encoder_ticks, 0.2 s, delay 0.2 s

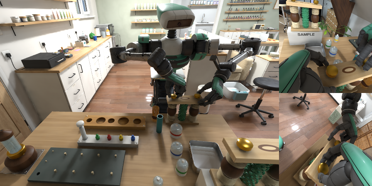R joints 102 31 -83 75 121 -80 -58, 532 -51 173, 1 -2 -100, -20 98 -2, 22, tips 15 28 124, 24 64 125, 6 65 125, -9 40 61, -20 39 56. L joints 113 61 -110 115 78 -27 78, 535 76 152, -1 -71 -71, -100 1 0, 52, tips 16 -12 125, 24 -80 125, 6 -79 125, -10 -43 56, -22 -42 51. Torso joints 236. Base. Camera 1111 -194 530, -86 -4 -51, -3 100 -2
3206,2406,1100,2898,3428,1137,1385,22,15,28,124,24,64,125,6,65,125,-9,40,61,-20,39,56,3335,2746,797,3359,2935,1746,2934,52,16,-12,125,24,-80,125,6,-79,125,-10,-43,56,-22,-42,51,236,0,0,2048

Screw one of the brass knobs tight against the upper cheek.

3290,2532,1002,3177,3129,1384,2113,7,17,49,117,22,51,121,5,52,120,-10,41,57,-20,40,53,3334,2745,797,3358,2937,1746,2932,37,17,-42,119,23,-64,122,5,-65,122,-10,-44,56,-22,-42,51,236,0,0,2048
